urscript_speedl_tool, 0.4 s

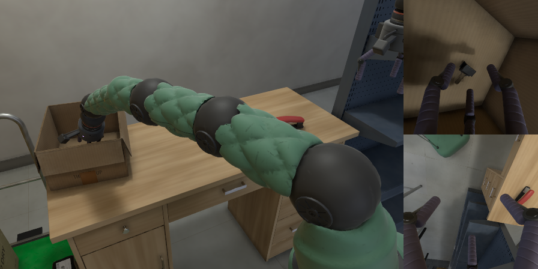R 455 319 679, 0 100 0, -94 0 33, 102. L -413 646 854, -37 86 34, -85 -47 26, 61. Camera 697, 0 57 82, 100 0 0

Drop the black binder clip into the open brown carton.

speedl(in_tool([0.000, 0.000, 0.000, 0.00, 0.00, 0.00]), a=5) # right
rq_move(0) # right
speedl(in_tool([-0.035, 0.084, -0.160, 0.00, 0.00, 0.00]), a=5) # left
rq_move(103) # left
